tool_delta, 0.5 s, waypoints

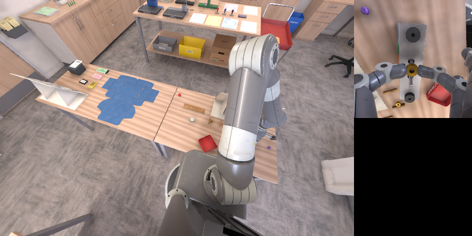R 468 785 263, 0 100 -7, -63 -5 -78, 16, tips 0 -22 158, 30 95 176, 0 17 160, -30 95 176. Base. Camera 1722, 0 88 48, 100 0 0

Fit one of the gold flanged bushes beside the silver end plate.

R499499520500500500485t500502499i500501500m500497498r500500500 B500500500
